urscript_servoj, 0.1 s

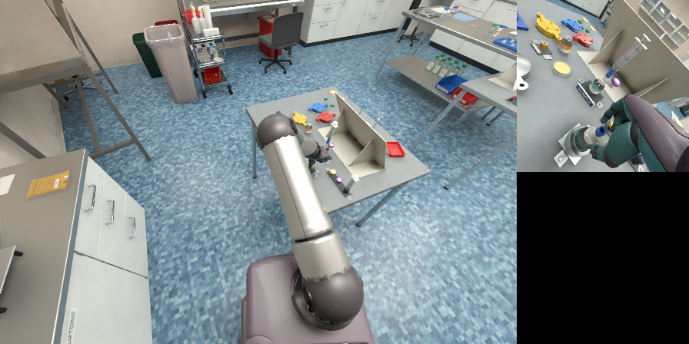R joints -17 69 -37 85 6 7 51, 648 -160 964, 2 -5 -100, 65 -75 5, 24, tips 15 20 124, 15 74 125, 7 43 73, -10 40 66, -21 39 59. Torso joints 871. Base. Camera 18 151 1748, 59 -2 -80, -4 -100 0
servoj([-0.2881, 1.1977, -0.6503, 1.4862, 0.1113, 0.1307, 0.8897])
rq_move(192)
set_thumb([0.015, 0.020, 0.124])
set_index([0.015, 0.074, 0.125])
set_middle([0.007, 0.043, 0.073])
set_ring([-0.010, 0.040, 0.066])
set_little([-0.021, 0.039, 0.059])
set_torso([0.871])
set_base([0.000, 0.000, 0.0000])

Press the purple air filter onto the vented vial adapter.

servoj([-0.2485, 1.1408, -0.6420, 1.5046, 0.0614, 0.1543, 0.8192])
rq_move(186)
set_thumb([0.015, 0.019, 0.124])
set_index([0.015, 0.076, 0.125])
set_middle([0.006, 0.044, 0.074])
set_little([-0.021, 0.040, 0.059])
set_base([0.000, 0.000, -0.0001])
